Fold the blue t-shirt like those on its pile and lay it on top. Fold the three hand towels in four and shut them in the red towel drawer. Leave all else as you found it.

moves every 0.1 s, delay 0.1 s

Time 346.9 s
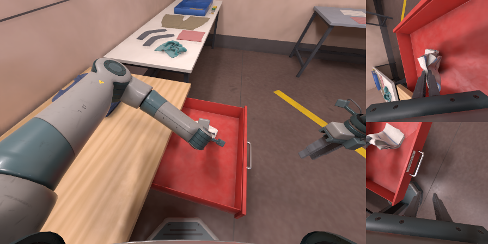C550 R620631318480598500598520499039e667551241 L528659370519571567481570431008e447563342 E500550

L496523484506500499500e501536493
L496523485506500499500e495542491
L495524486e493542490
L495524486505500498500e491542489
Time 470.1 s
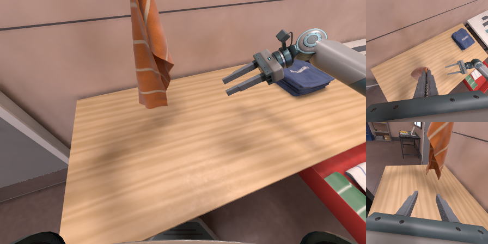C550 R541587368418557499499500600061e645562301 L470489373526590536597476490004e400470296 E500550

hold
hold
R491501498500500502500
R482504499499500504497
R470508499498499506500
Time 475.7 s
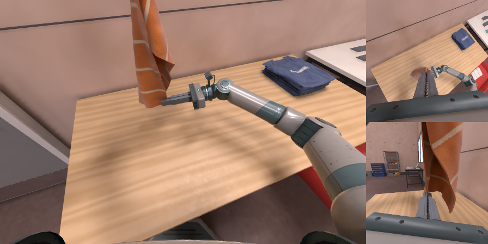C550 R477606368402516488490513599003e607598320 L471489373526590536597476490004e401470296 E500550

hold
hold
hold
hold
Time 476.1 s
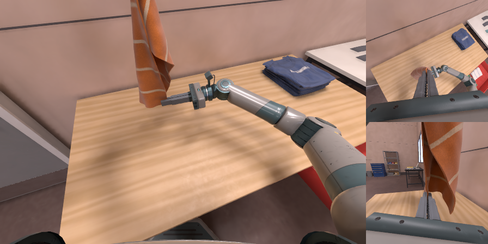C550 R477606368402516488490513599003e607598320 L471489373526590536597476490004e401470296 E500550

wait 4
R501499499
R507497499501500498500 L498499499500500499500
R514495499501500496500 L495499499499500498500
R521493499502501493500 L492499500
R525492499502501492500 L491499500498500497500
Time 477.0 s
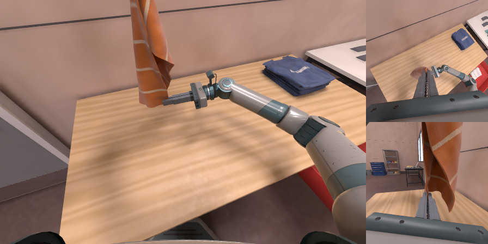C550 R480606368402518488490513599003e609596320 L470489373527589536596475490004e400471296 E500550

R529491500502501490500 L490499500498501497500
R532488500502500489500e524467500 L489500499497501496500e494505503
R536486500503500488500e525463499 L488501500497501496500
R539485500503500487500e526461497 L487503500497501495500
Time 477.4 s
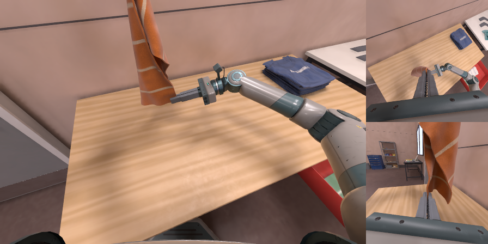C550 R489603368405529490493511599003e616588319 L466489374531589533595471490004e398472296 E500550

R541483500503501487500e526460495 L487504500497501495500
R542482500503501486500 L487506500496501495500
R544480500504501485500 L486508501496501495500
R546479500504501484500 L486510501496501494500
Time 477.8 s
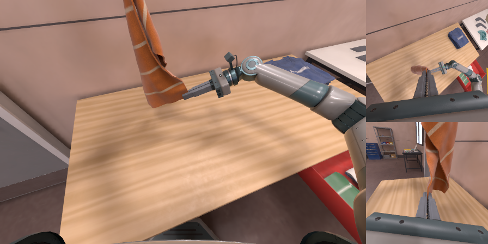C550 R502598369410542492495509599003e625576318 L462491374536589529593466490004e394475297 E500550

R548478501504501483500 L486512501496501494500
R549478501504501482500e518459491 L486514500495501493500
R549477501504501482500e516459491 L486516501495501493500
R550476501504501482500e514458491 L487520501495501493500
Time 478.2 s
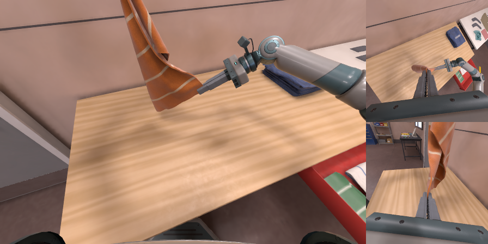C550 R517592369419559495498505600003e632563314 L458496375542587524591459491004e388480298 E500550

R549475501504501481500 L488524501495501493500
R548475501504502481500 L490526501495501493500
R547474502505502481500 L491530500495501493500
R546475501505502481500 L492532500495502493500
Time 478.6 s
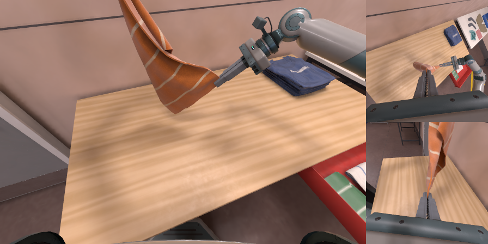C550 R533583370432574499500501600003e637550311 L454503376549585519587452493004e382486299 E500550

R544475501505501481500 L494535500495502493500e482525506
R542475502504501481500 L496537501495502493500e483525505
R539475502504501481500 L498539500495501494500
R537476502504502481500 L499541500495501494500
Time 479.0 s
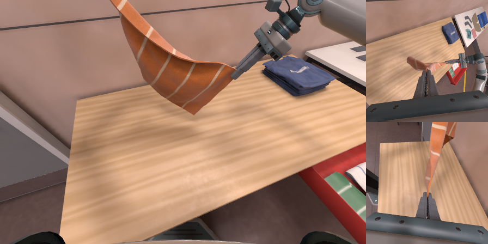C550 R547576371449586504501495600003e639540308 L453515377556582513583445494004e376494301 E500550

R534477502504502482500e495471499 L501542500496501494500
R532478502504502483500 L502543500496501493500
R529478502504501484500 L504542499496501494500
R526479501504501484500 L505541499496501494500e491525507
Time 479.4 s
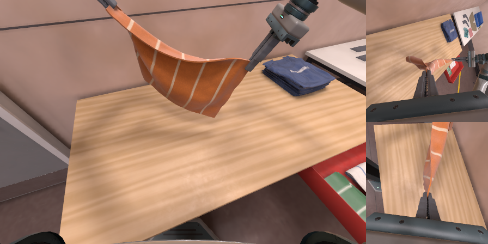C550 R558569372466594509501491600003e638531307 L453529377561579509579439496004e370503302 E500550

R523480502504501485500 L507539499496501494500
R521482501504501485500 L508538499496501495500
R519484501503501487500 L508536499497501495500
R517485501503501488500 L508534500497501496500
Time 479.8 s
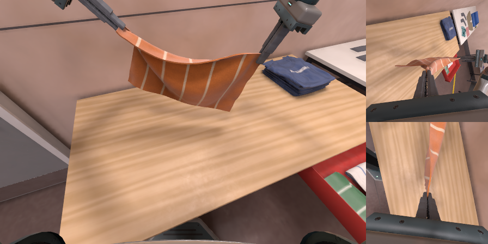C550 R566563373482598513500487599003e636524307 L455542377566575505575434498004e367511303 E500550

R514486501503501489500 L508531499497501496500
R512486501503501490500 L508528499497500496500e499516507
R510488501503501491500 L508524499498500497500e500513506
R509490500502501492500 L507520499499500497500e500511505
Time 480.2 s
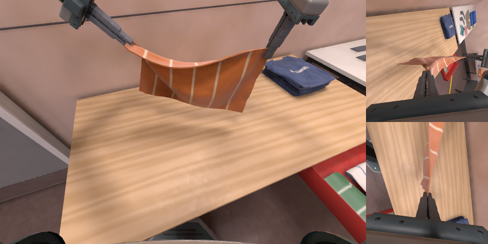C550 R570559373494599516500484599003e634520308 L458552377569572502572431500004e366518305 E500550

L505514499
R503496499
R501498499501500499500
hold
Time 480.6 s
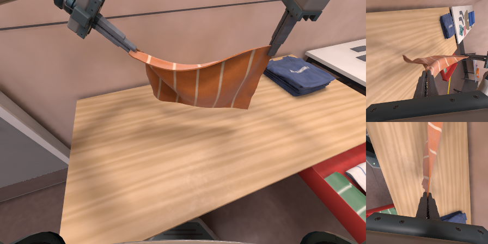C550 R572557374500599517500483599003e633517308 L459557378571571501571429500004e365520306 E500550

hold
hold
hold
hold
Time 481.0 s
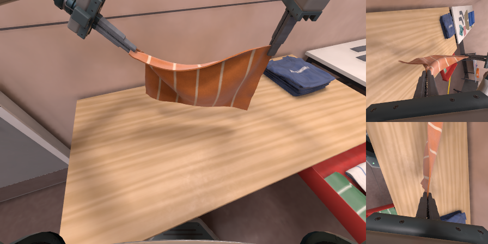C550 R572557374500598518500482598003e633517308 L459557378571571501571429500004e365520306 E500550

L501499499
hold
hold
hold
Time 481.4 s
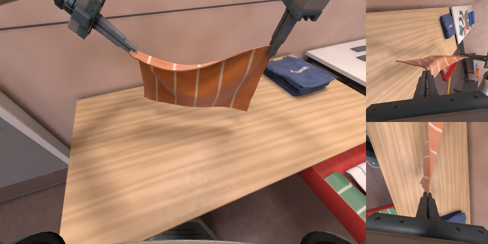C550 R572557374500598518499482598003e633517308 L459557378571571501571429500004e365520306 E500550

hold
hold
hold
hold
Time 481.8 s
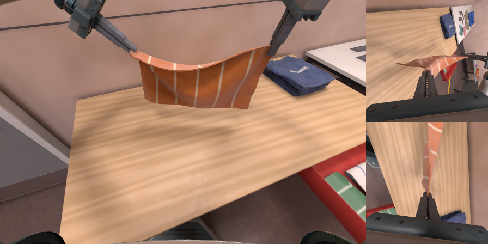C550 R572557374500598518499482598003e633517308 L460557378571571501571429500004e365520306 E500550

B500499507
B500497522
B499494540
B499491555
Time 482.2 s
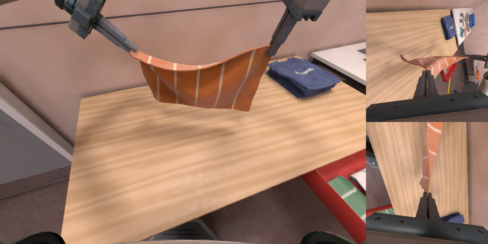C550 R572557374500598518500482598003e634517306 L459557378570571501571430500004e366520308 E500550

B499489564
B499489568
B499490565
B499491557
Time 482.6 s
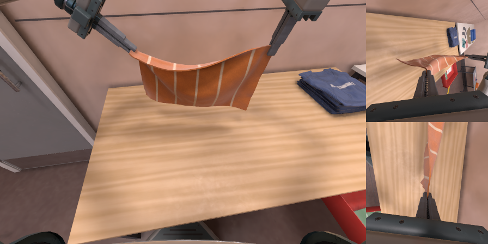C550 R572557374500598518500482598003e635517305 L459557378571571501571429500004e367520309 E500550

B499493544
B499496527
hold
hold
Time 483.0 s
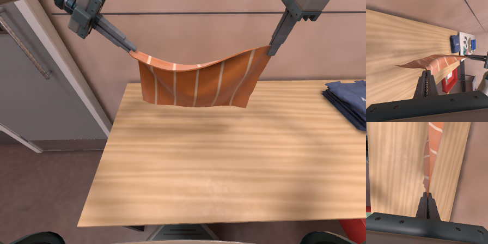C550 R572557374500598518500482598003e633517308 L460557378571571501571429500004e366520306 E500550

R501499499
hold
hold
hold
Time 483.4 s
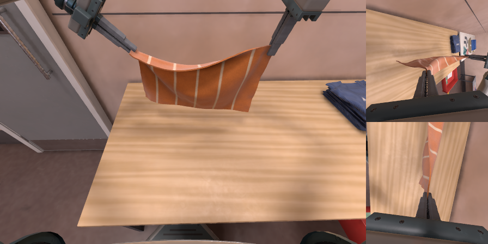C550 R572557374500598518500482598003e633517308 L460557378571571501571429500004e365520306 E500550

hold
hold
hold
hold
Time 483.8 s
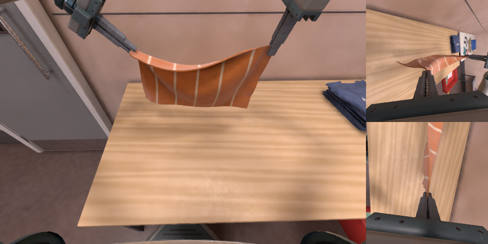C550 R572557374500598518500482598003e633517308 L460557378571571501571429500004e365520306 E500550

hold
hold
hold
hold
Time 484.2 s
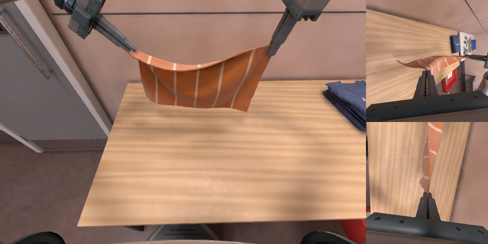C550 R572557374500598518500482598003e633517308 L460557378571571501571429500004e365520306 E500550

hold
hold
hold
hold
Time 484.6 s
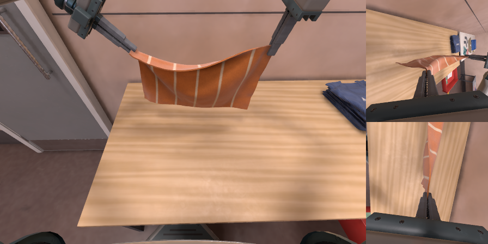C550 R572557374500598518500482598003e633517308 L460557378571571501571429500004e365520306 E500550

hold
hold
hold
hold
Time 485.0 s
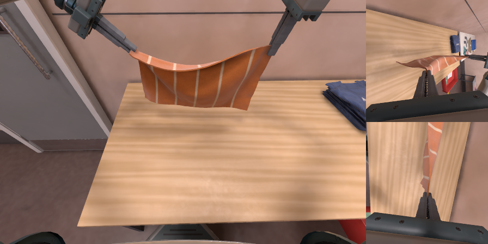C550 R572557374500598518500482598003e633517308 L460557378571571501571429500004e365520306 E500550

hold
hold
hold
hold
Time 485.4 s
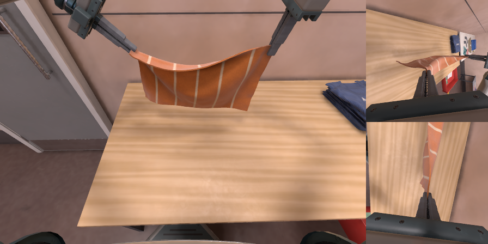C550 R572557374500598518500482598003e633517308 L460557378571571501571429500004e365520306 E500550

hold
hold
hold
hold
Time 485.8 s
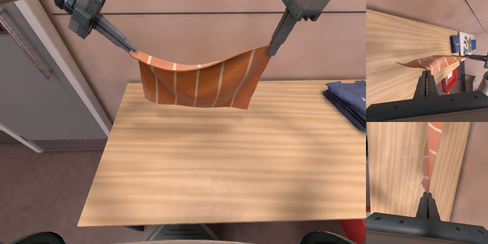C550 R572557374500598518500482598003e633517308 L460557378571571501571429500004e365520306 E500550

hold
hold
hold
hold
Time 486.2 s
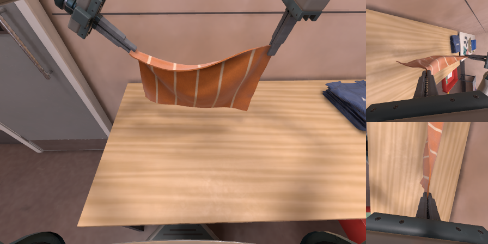C550 R572557374500598518500482598003e633517308 L460557378571571501571429500004e365520306 E500550

R502500505501500500500 L502499504
R504500511502500500500 L503500510
R507502519504499500500 L505501517
R509504524505499500500 L506503522
